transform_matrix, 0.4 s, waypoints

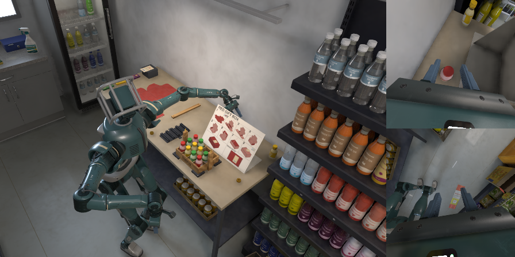R 440 -358 1023, 0 0 -100, 40 -92 0, 48. L 522 675 1004, 70 -16 -70, -23 -97 0, 48. Base. Camera 900 -1005 2331, -30 70 -65, 91 42 3
right matrix: 0.916 0.400 -0.001 0.440 0.400 -0.916 0.000 -0.358 -0.001 -0.001 -1.000 1.023; gripper: 0.048
left matrix: 0.677 -0.228 0.700 0.522 -0.159 -0.974 -0.163 0.675 0.719 -0.001 -0.695 1.004; gripper: 0.048
base: 0.000 0.000 0.000

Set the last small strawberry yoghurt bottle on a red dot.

left matrix: 0.677 -0.228 0.699 0.521 -0.160 -0.974 -0.163 0.674 0.718 -0.001 -0.696 0.961
